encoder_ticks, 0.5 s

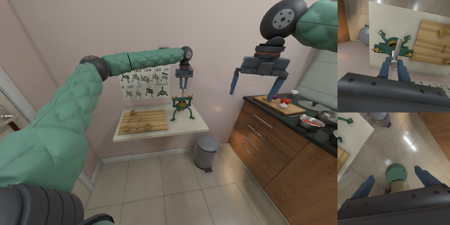R joints 112 39 -84 115 114 -100 79, 616 -81 362, 0 0 -100, 0 -100 0, 110. L joints 106 41 -98 84 101 -93 -109, 893 258 242, 0 0 -100, -48 88 0, 21. Torso joints 565. Camera 145 37 533, 76 34 -55, 41 -91 0
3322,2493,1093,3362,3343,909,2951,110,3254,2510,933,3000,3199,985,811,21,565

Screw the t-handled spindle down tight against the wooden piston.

3322,2493,1093,3361,3343,909,2951,110,3252,2510,933,3000,3199,985,815,96,565
